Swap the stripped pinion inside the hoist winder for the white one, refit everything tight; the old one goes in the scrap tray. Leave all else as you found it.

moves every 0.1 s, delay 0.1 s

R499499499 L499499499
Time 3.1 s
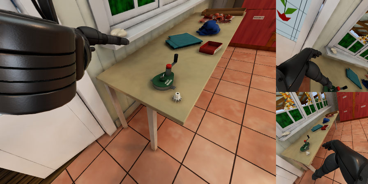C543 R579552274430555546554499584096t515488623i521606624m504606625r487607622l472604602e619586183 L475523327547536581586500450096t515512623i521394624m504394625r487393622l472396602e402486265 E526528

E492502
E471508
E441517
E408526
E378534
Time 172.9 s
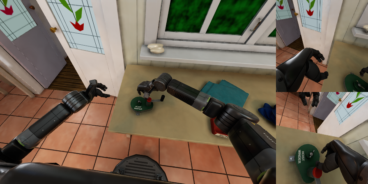C551 R508647359500600500427500568017t519527623i515575626m507543574r490541566l479539559e586594292 L452629352555577533551500414043t515482624i524424625m506425625r490460566l478461560e386606257 E507551

R519501492t495490502
R514502485t498487502
R505500482t501487502
R497500481t504490501
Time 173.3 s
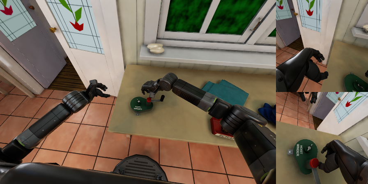C552 R515647358500600500427500568020t509524624i515575626m507543574r490541566l479539559e591593289 L452629352555577533551500414043t515482624i524424625m506425625r490460566l478461560e385606256 E507551

R490499485t506494501
R487500490t508498500
R484499498t507501500
R485499505t505504500
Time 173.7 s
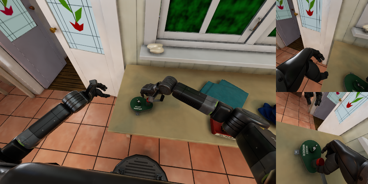C551 R512647353500600500426500568032t512512625i515575626m507543574r490541566l479539559e591595288 L452629352555577533551500414043t515482624i524424625m506425625r490460566l478461560e385606257 E507551

R489499512t503506500
R496499516t501508500
R504499517t498508499
R512499516t495507499
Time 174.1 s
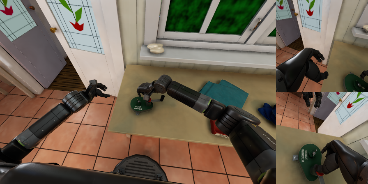C551 R507647356500600500426500568030t522514625i515575626m507543574r490541566l479539559e586595291 L452629352555577533551500414043t515482624i524424625m506425625r490460566l478461560e386606257 E507551

R520500510t492503499
R523501502t490498500
R521502492t491492501
R515502484t495488502
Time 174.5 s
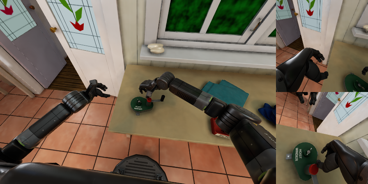C552 R512647360500600501427499568014t516530622i515575626m507543574r490541566l479539559e588594291 L452629352555577533551500414043t515482624i524424625m506425625r490460566l478461560e386606257 E507551

R506502481t499486502
R498501481t503488502
R491501484t506492501
R487500489t508497501
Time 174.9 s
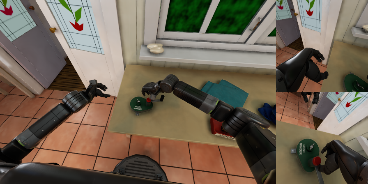C551 R514647355500600501426499568028t507516624i515575626m507543574r490541566l479539559e591595288 L452629352555577533551500414043t515482624i524424625m506425625r490460566l478461560e385606257 E507551

R484500497t508501501
R485500504t506504501
R489500511t504507500
R494499516t503511500
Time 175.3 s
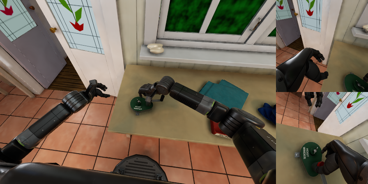C551 R509647353500600500426500568036t515507625i515575626m507543574r490541566l479539559e588596289 L452629352555577533551500414043t515482624i524424625m506425625r490460566l478461560e385606257 E507551

R502499518t501516499
R509499518t497520499
R516498513t494525499
R519498508t490528499
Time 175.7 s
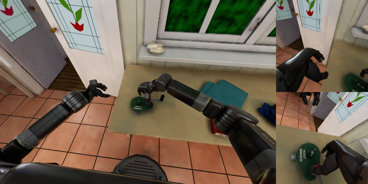C551 R508648358500600499427501568043t528501624i515575626m507543574r490541566l479539559e585595292 L452629352555577533551500414043t515482624i524424625m506425625r490460566l478461560e385606258 E507551

R519499502t486529498
R517499498t483527497
R512499496t480524497e513496496
R508498497t479519497e509496498
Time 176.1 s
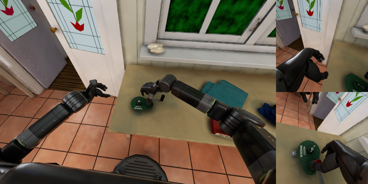C551 R513648356500600499427500568026t534518624i515575626m507543574r490541566l479539559e590595290 L452629352555577533551500414043t515482624i524424625m506425625r490460566l478461560e386606258 E507551

R506498501t478514497
Rt479511497
Rt477509496
Rt476507496
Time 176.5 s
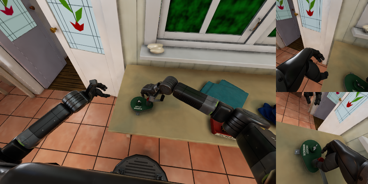C551 R513648353499600499427500568018t526526623i515575626m507543574r490541566l479539559e592595289 L452629352555577533551500414043t515482624i524424625m506425625r490460566l478461560e386606258 E507551

Rt475506496
R503498505t475502497i500503500
R493498498t474501497
R490498495t475500497
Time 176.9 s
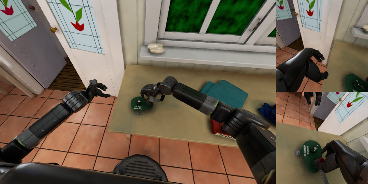C551 R513648353499600499427500568020t520524623i515575626m507543574r490541566l479539559e592595289 L452629352555577533551500414043t515482624i524424625m506425625r490460566l478461560e386606258 E507551

R494498496t480500497
R503497499t488500497
R512497501
R519497504t493499498
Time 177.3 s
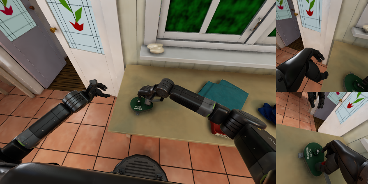C551 R509648349499600500427500568024t504521623i515578626m507543574r490541566l479539559e591596288 L452629352555577533551500414043t515482624i524424625m506425625r490460566l478461560e386606257 E507551

R524497507t494496499
R523497508t495493500
R514497506t498495500
R505499501t511497503
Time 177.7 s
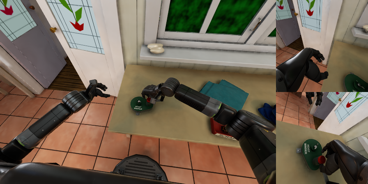C551 R516647351500600500427499568026t501519622i515578626m507543574r490541566l479539559e595595286 L452629352555577533551500414043t515482624i524424625m506425625r490460566l478461560e386606257 E507551

Rt513498503
Rt511500502
R500499499500499500500t505504500i500497500
R500500499500492500500t502506500i500494500
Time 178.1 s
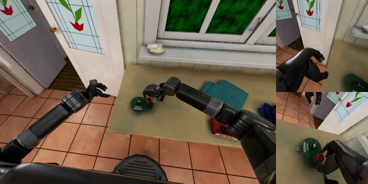C551 R516647351500600500427500568030t513515625i515578626m507543574r490541566l479539559e595595286 L452629352555577533551500414043t515482624i524424625m506425625r490460566l478461560e385606257 E507551

R500501499500486500500
R501500499500489500500t501504500i500494500
Rt500504500i500494500
Rt500504500i500494500
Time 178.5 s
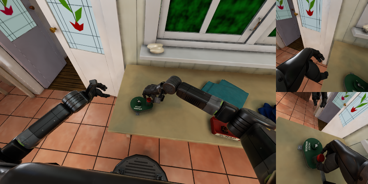C552 R516648351500600500418500558021t515521625i515572626m507543574r490541566l479539559e595593287 L452629352555577533551500414043t515482624i524424625m506425625r490460566l478461560e385606257 E507551

Rt500504500i500494500
Rt500505500i500499500
Rt500505500
Rt500501500i500496499
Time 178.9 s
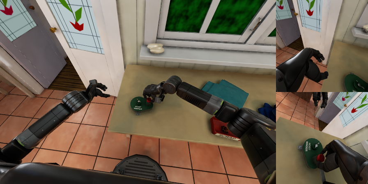C551 R516647351500600500418500557015t515526625i515568626m507543574r490541566l479539559e595593287 L452629352555577533551500414043t515482624i524424625m506425625r490460566l478461560e385606257 E507551

Rt502516495i503479494m500500499r500500499l500500499
R500500500t503532487i506464485m500500497r500500497l500500498
Rt505543478i509455475l501500497
Rm500500497r500500497
R501499499500508499500m500500497r500500497l501501497
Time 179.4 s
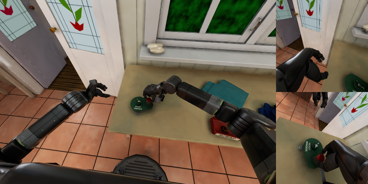C552 R516648351500600500418500557011t515528624i516565626m507543572r490541563l479539557e595593287 L452629352555577533551500414043t515482624i524424625m506425625r490460566l478461560e385606257 E507551

R501500499499523499500m500500497
R500499499500528500500m500500497r500500497l500500498
R500499500501521501500i509455475m500500497r500500497l500500498
R501499500500513500500
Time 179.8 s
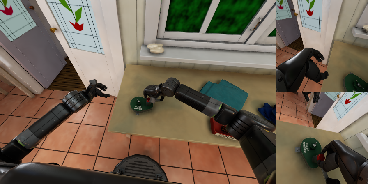C551 R516648351500600499434501575010t515530624i515567626m507543568r490541560l479540555e595596285 L452629352555577533551500414043t515482624i524424625m506425625r490460566l478461560e385606257 E507551

R501499500500510500500t506541479m500500497r500501497l500501498
R501499500500510500500
R501499500500510500500
R501499500500511499500m500501498r499501499l500501499
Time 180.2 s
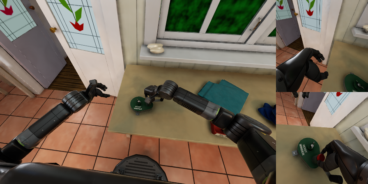C551 R516648351500600500447500585010t515530624i515567626m507543565r490541557l479540552e593599284 L452629352555577533551500414043t515482624i524424625m506425625r490460566l478461560e385606257 E507551

R501499500500511499500
R501499500500511500500
R501499500500511500500
R501499500500511500500e495502501
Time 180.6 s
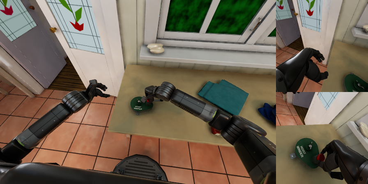C551 R516648351500600500460500592011t515530624i515567626m507544563r490542556l478541551e591601283 L452629352555577533551500414043t515482624i524424625m506425625r490460566l478461560e385606257 E507551

R501499500500510500500
R501499500500510500500
R501499500500511500500
R501499500499511500500
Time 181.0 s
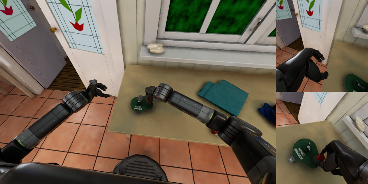C551 R516648351500600500474500597011t515530624i515567626m507544563r490542556l478541551e589602283 L452629352555577533551500414043t515482624i524424625m506425625r490460566l478461560e385606257 E507551

R501499499499511500500
R501499499500511500500
R501499499500511500500
R501499499500511500500
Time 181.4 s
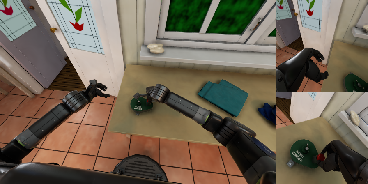C551 R516648351500600500490500599011t515530624i515567626m507544563r490542556l478541551e586605283 L452629352555577533551500414043t515482624i524424625m506425625r490460566l478461560e386606257 E507551

R501499499500511499500
R502499499500511499500
R502499499500511500500
R502499499500511500500
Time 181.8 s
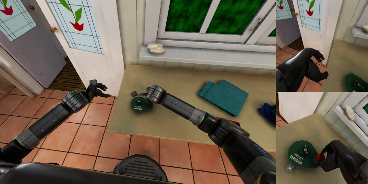C551 R516648351500600500505500600010t515530624i515567626m507544563r490542556l478541551e582606283 L452629352555577533551500414043t515482624i524424625m506425625r490460566l478461560e386606257 E507551

R502499499499511500500
R502499499499511500500
R502499499500511500500
R502499499500509500500
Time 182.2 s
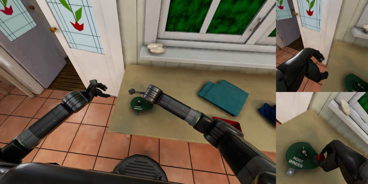C552 R516648351500600500520500598010t515530624i515567626m507544563r490542556l478541551e578608283 L452629352555577533551500414043t515482624i524424625m506425625r490460566l478461560e386606257 E507551

R502499499500506500500e495499503
R502499499500504500500
hold
R502499499499503500500
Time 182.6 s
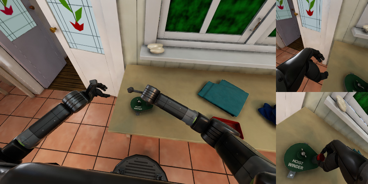C551 R516648351500600500529500596010t515530624i515567626m507544563r490542556l478541551e576608284 L452629352555577533551500414043t515482624i524424625m506425625r490460566l478461560e386606257 E507551

hold
R502499499499502500500
hold
R502499499500501500500
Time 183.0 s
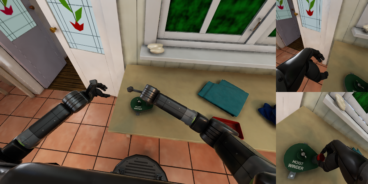C552 R516648351500600500531500595010t514530624i515567626m507544563r490542556l478541551e575608284 L452629352555577533551500414043t515482624i524424625m506425625r490460566l478461560e386606257 E507551

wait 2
Rt505531487i506463484m500501500r500501499
R502500499t502511497i502487497m500501500r500501500
R502499499t500499500i500501500m500499500r500499500
Rt500499500m500499500r500499500
Rt500499500i500502500
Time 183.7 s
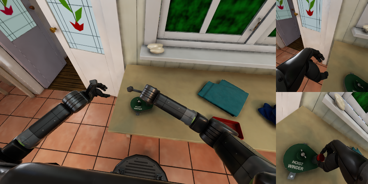C551 R516648351500600500532500595013t514528624i516568626m507544563r490542556l478541551e575609284 L452629352555577533551500414043t515482624i524424625m506425625r490460566l478461560e386606257 E507551

R502498499t500499500i500502500
Rt500494500i500505500m500500502r500500501l500499501
R501497499500498500500t500488500i499511499m500500506r500499504l501498503
R500498499500488500500t501489500i499509499m500499508l501498505
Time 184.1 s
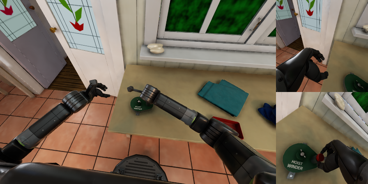C551 R517647351500600500532500595019t514524624i516572626m507544564r490541557l478541552e575608284 L452629352555577533551500414043t515482624i524424625m506425625r490460566l478461560e386606257 E507551

R500498500500476500500t501494500i499504499m500499507r500499506
R501499500500465500500i500499500m499500505
R501499499500458500500r500500504l500500502e534483499
R501499499500455500500m500501502r500500502l500500502
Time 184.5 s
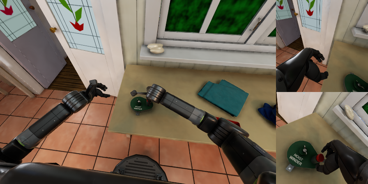C551 R516647351501600500497500600030t515516624i515578625m506543572r490540563l479539556e582606284 L452629352555577533551500414043t515482624i524424625m506425625r490460566l478461560e386606257 E507551

R501499500500456501500r500500502
R500499500500461501500m500500501r500500502l500500502
R500499500500467501500
R501499499500480501500
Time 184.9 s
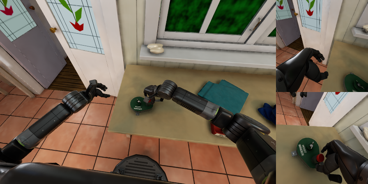C551 R516647351501600500443501582030t515516624i515578625m506544574r490540566l478539559e593598284 L452629352555577533551500414043t515482624i524424625m506425625r490460566l478461560e385606257 E507551

R501500499
hold
R500499499500500500500
hold
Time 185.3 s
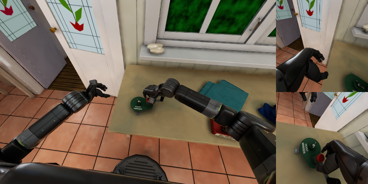C551 R516647351500600500434500575030t515516624i515578625m506544574r490540566l478539559e595596285 L452629352555577533551500414043t515482624i524424625m506425625r490460566l478461560e385606257 E507551

hold
R501500500500494500500t500505500i500495500
R502501501500488501500
R502501501500490501500i500495500
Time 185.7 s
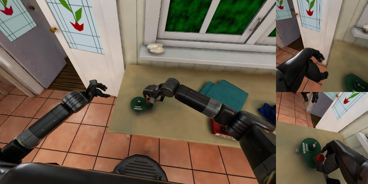C551 R516647351500600500430500571026t515518624i515575625m506544574r490540566l478539559e595596286 L452629352555577533551500414043t515482624i524424625m506425625r490460566l478461560e385606257 E507551

Rt500504500i500495500
hold
Rt500504500i499495500
Rt500504500i499495500
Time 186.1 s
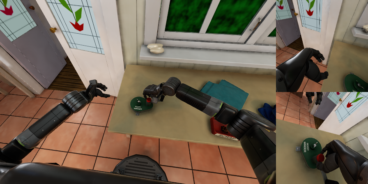C551 R516648351500600500426500567019t515522624i516570625m506544574r490540566l478539559e595595286 L452629352555577533551500414043t515482624i524424625m506425625r490460566l478461560e385606257 E507551

Rt500504500i500495500
R501499500t500504500i500499500
Rt500504500
Rt500508498i501489497r500500499
Rt502524492i504472490m500500497r500500497l501500498
Rt505539482i508460480
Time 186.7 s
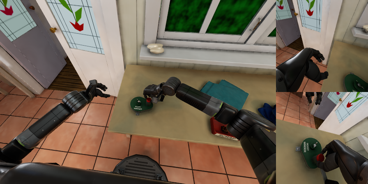C551 R516648352500600500426500567013t515527624i515567625m506543574r490540566l478539559e595595286 L452629352555577533551500414043t515482624i524424625m506425625r490460566l478461560e385606257 E507551

Rt505542479i509458477m500500497r500500497l501501497
Rt505542479i509458477m500500497r500500497
R501499499m500500497l501501498
Ri509457476m500500497r500500497l500500498
Rm500500497l500500498
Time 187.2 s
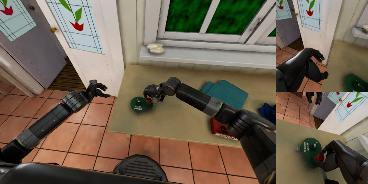C551 R516648352500600500426500567011t515529624i515566625m506544569r490540562l479540556e595595286 L452629352555577533551500414043t515482624i524424625m506425625r490460566l478461560e385606257 E507551

hold
R501499499m500500497r500501497l500501498
hold
R501500499500508499500
R501500499500523499500m500501498r500501498l500501498
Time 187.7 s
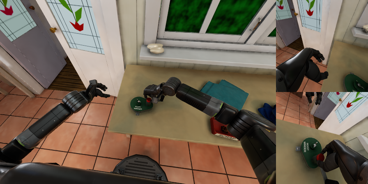C551 R517648351500600500426500567010t516529624i515566625m506544565r490541558l478541553e595595286 L452629352555577533551500414043t515482624i524424625m506425625r490460566l478461560e385606257 E507551

R501499499500528500500
R502499500500521500500e495508497
R502499501500513500500t511540480r499502499
R503499501500510500500
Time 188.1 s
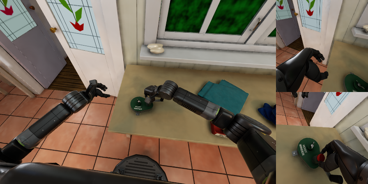C551 R516648351500600500448500586010t509530623i516566625m506545563r490542556l478542551e594599284 L452629352555577533551500414043t515482624i524424625m506425625r490460566l478461560e386606257 E507551

R503499501500509500500t514540480
R503499501500507499500
R503499501500505499500t516540479
R503499501500504499500
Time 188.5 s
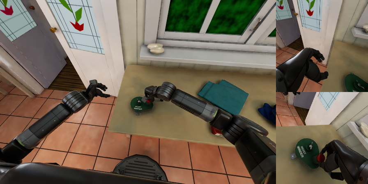C551 R516648351499600500458500591010t507530623i517566625m506545563r490543556l478542551e592600284 L452629352555577533551500414043t515482624i524424625m506425625r490460566l478461560e386606257 E507551

R503499501500504499500t518541479i507458477
R503499501500505499500
R504499501500505499500
R501499500500499500500t520541478
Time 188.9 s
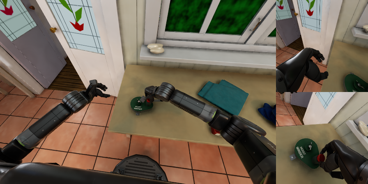C551 R516648351500600500463500593010t507530623i517565625m506545563r490543556l478542551e591601284 L452629352555577533551500414043t515482624i524424625m506425625r490460566l478461560e386606257 E507551

hold
hold
Rt521542478
hold
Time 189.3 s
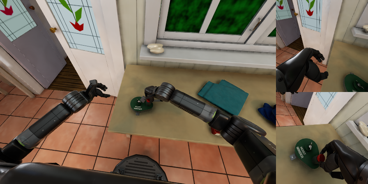C551 R516648351499600500461499592010t507530623i517565625m506545563r490543556l478542551e591601284 L452629352555577533551500414043t515482624i524424625m506425625r490460566l478461560e386606257 E507551

Rt516529489i504470488
R501500500t504507498i500493498
Rt500499500i501501500
Ri501502500
R503499499t502499500i501503500
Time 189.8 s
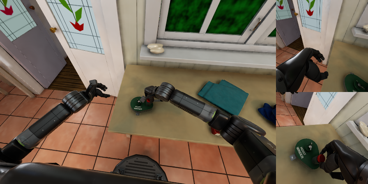C551 R516648351499600500461500592013t505527623i517566625m506545563r490543556l478542551e591601284 L452629352555577533551500414043t515482624i524424625m506425625r490460566l478461560e386606257 E507551

R502498499t502499500i500503500
Rt504492500i500508500m500499503r500499502l500499501
R501498500t506488501i498514500m500500506r501496504l501497503
R500495500t506491501i498512500m500498507r500499505l500499504
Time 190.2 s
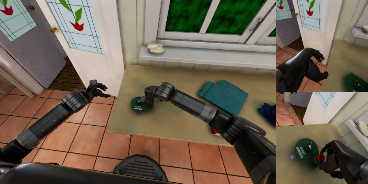C551 R516648351500600500462500592020t508523623i517572625m506544565r490543557l478541551e591601284 L452629352555577533551500414043t515482624i524424625m506425625r490460566l478461560e386606257 E507551

R500487499t505495501i498504500m500500506r500499503l501499503
R501479499500501501500i499497500m500500505r500500506l501500506
R506477498501505504500t502500500
R511480497501510506500m500500502r500500505
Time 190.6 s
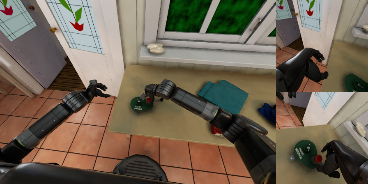C551 R516642351499600500463499593030t514516624i515579625m506544572r490540563l479539557e592599284 L452629352555577533551500414043t515482624i524424625m506425625r490460566l478461560e385606257 E507551

R519485495501514509500m500500501r500500502
R524487494502515510500m500500501
R528491492502516510500
R530492492502516510500
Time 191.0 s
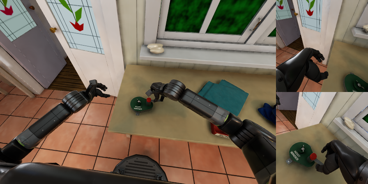C551 R523636349487599504481494598029t515516624i515577625m506544574r490540566l479539559e598600279 L452629352555577533551500414043t515482624i524424625m506425625r490460566l478461560e385606257 E507551

R531494492502516510500e522502474
R531495492502516510500e522501473
R531496492502516511500e520501472
R532496491502516511500e519501471
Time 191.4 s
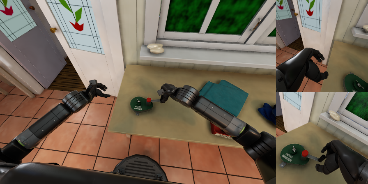C551 R535634347475596511505490599029t515516624i515577625m506544574r490540566l479539559e606602269 L452629352555577533551500414043t515482624i524424625m506425625r490460566l478461560e385606257 E507551

R532496491502516510500
R532496491502516510500
R532497492502516510500
R532497492502516510500
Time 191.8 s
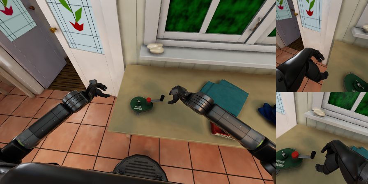C551 R547632344464591521529490595029t515516624i515577625m506544574r490540566l479539559e613602257 L452629352555577533551500414043t515482624i524424625m506425625r490460566l478461560e385606257 E507551

R532497491501516510500
R532497491501516510500
R531497492502516511500
R530497492502516510500e511491476
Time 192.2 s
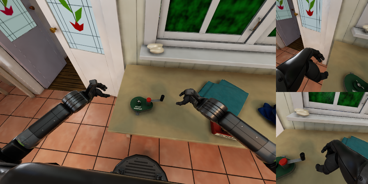C551 R560631341457585531550493586029t515516624i515577625m506544574r490540566l479539559e619600245 L452629352555577533551500414043t515482624i524424625m506425625r490460566l478461560e385606257 E507551

R530497492502515509500
R526497493502514508500
R520498495501510507500
R512498497500507505500
